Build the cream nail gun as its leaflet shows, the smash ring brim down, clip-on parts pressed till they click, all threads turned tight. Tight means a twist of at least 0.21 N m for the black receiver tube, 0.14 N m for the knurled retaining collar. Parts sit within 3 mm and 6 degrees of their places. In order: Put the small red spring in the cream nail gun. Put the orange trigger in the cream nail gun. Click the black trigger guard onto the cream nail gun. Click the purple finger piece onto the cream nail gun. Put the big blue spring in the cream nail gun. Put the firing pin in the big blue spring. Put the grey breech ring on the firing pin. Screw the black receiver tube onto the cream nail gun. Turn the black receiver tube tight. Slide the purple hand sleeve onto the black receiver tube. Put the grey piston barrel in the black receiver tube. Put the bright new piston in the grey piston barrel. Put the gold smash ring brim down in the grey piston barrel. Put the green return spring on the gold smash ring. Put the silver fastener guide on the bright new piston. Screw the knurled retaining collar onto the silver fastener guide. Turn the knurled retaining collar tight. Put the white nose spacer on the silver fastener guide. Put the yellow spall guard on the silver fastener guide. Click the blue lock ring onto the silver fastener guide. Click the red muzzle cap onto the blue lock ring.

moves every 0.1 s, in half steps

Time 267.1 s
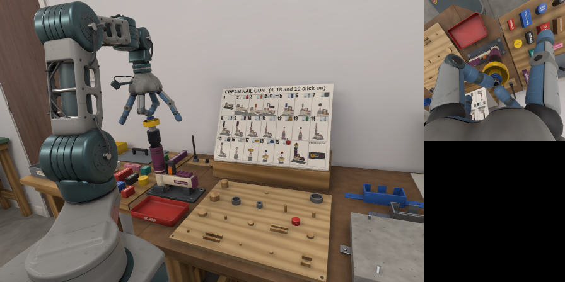C519 R440550459500600499511501599008t500486623i609500650m500513623r403500656e427484389

Rt500489501i504500497m500512501r492500496
Rt500489503i507500495m500511503r486500492
Rt500492502m500509503r485500491
Rt500497501i506500495m500505503r486500491
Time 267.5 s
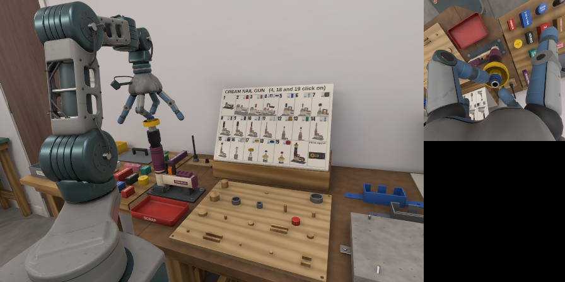C519 R440550459500600499511501599031t500474627i614500647m500525625r391500649e427484389

Rt500499501i506500495r489500493
Ri506500495r491500493
R500492500t500499500i506500495r493500494
R500476500i505500496
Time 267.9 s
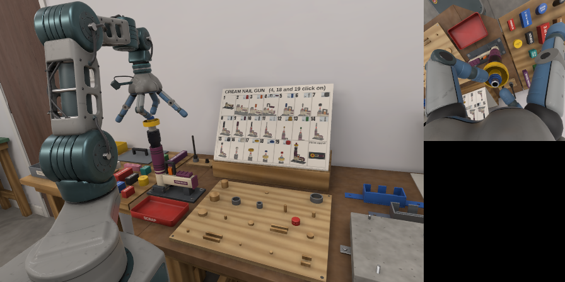C519 R440550459500600499511501599035t500473627i621500641m500527627r379500641e427484389

R500466500r497500497
R500468500
R500478500
hold
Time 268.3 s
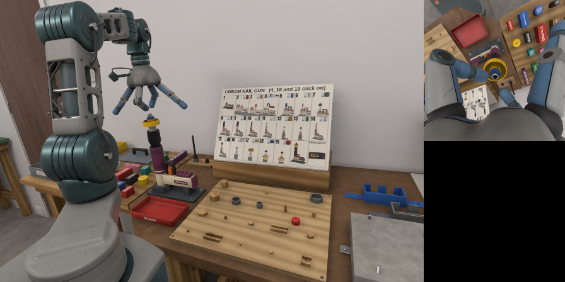C519 R440544459500600499511501599036t500472627i624500639m500527627r376500638e427484389

hold
hold
Rt500498504i499500501m500502504r501500501
Rt500486519i492500506m500515519r508500507
Rt500466529i481500514m500539531r519500514
